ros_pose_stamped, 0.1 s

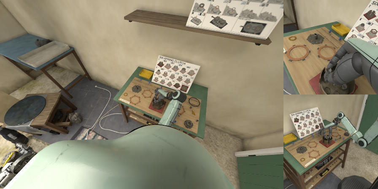R 526 101 117, -23 33 -91, 86 52 -3, 50, tips 19 41 149, 21 72 151, 6 149 137, -20 137 131. Base. Camera 56 21 834, 53 25 -81, 43 -90 0
pose: {position: {x: 0.5256, y: 0.1015, z: 0.1170}, orientation: {x: -0.484, y: -0.850, z: -0.089, w: 0.188}}
gripper: {position: 0.0501}
thumb: {thumb_x: 0.0190, thumb_y: 0.0410, thumb_z: 0.1490}
index: {index_x: 0.0212, index_y: 0.0718, index_z: 0.1506}
middle: {middle_x: 0.0061, middle_y: 0.1486, middle_z: 0.1370}
ring: {ring_x: -0.0197, ring_y: 0.1371, ring_z: 0.1315}
base: {forward: 0.0000, left: 0.0000, turn_left: 0.000}

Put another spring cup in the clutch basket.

pose: {position: {x: 0.5251, y: 0.1016, z: 0.1109}, orientation: {x: -0.484, y: -0.850, z: -0.089, w: 0.188}}
gripper: {position: 0.0348}
thumb: {thumb_x: 0.0199, thumb_y: 0.0473, thumb_z: 0.1474}
index: {index_x: 0.0221, index_y: 0.0657, index_z: 0.1490}
middle: {middle_x: 0.0061, middle_y: 0.1479, middle_z: 0.1368}
ring: {ring_x: -0.0198, ring_y: 0.1375, ring_z: 0.1314}
base: {forward: 0.0001, left: 0.0001, turn_left: 0.000}
